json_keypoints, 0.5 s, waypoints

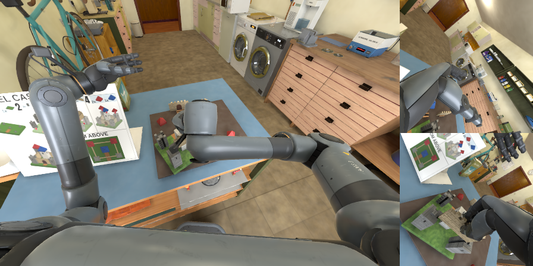R 437 74 189, 17 -13 -98, 74 67 4, 3, tips 17 37 123, 24 56 125, 6 56 124, -14 42 56. L 548 240 394, 27 -96 3, -95 -26 15, 96, tips 17 13 122, 29 -106 123, 6 -107 125, -18 -107 121. Base. Head 3 52. Camera 126 5 591, 62 4 -78, 6 -100 0
{"right": {"points": [416.5, 88.7, 306.6, 428.3, 65.6, 188.9, 445.5, 81.4, 189.8], "thumb": [16.9, 36.6, 123.0], "index": [24.3, 56.4, 125.1], "middle": [5.6, 56.4, 124.2], "ring": [-13.5, 42.3, 56.4]}, "left": {"points": [516.0, 355.6, 390.5, 493.1, 224.8, 402.8, 603.7, 255.4, 385.7], "thumb": [16.9, 12.6, 122.0], "index": [29.1, -106.0, 123.5], "middle": [5.6, -106.9, 124.6], "ring": [-18.0, -107.0, 121.0]}, "base": [0.0, 0.0, 0.000], "head": [0.058, 0.900]}

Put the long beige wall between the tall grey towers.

{"right": {"points": [414.4, 86.6, 297.2, 428.5, 65.9, 179.5, 443.2, 79.5, 180.5], "thumb": [17.8, 48.8, 118.9], "index": [23.4, 49.6, 122.7], "middle": [5.6, 50.9, 121.7], "ring": [-13.4, 42.3, 56.3]}, "left": {"points": [515.7, 355.6, 390.7, 492.9, 224.8, 402.9, 603.5, 255.4, 385.9]}}
